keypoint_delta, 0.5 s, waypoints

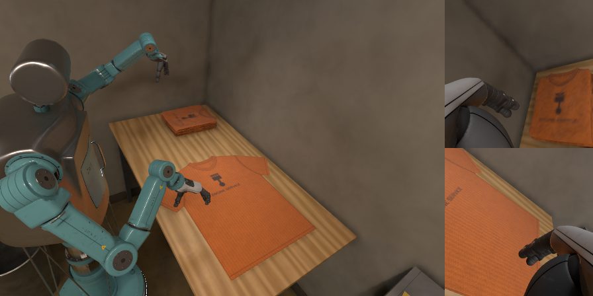R -47 766 668, 0 100 0, 96 0 27, 96, tips 15 -12 123, 21 106 124, 4 106 125. L -275 535 1336, 0 100 0, -25 0 -97, 96, tips 15 12 123, 21 -106 124, 4 -106 125. Base. Camera 1788, 6 59 80, 100 -10 0

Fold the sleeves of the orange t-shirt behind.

R501500499499500501499501501 L501500499499500501499500501 B547383632
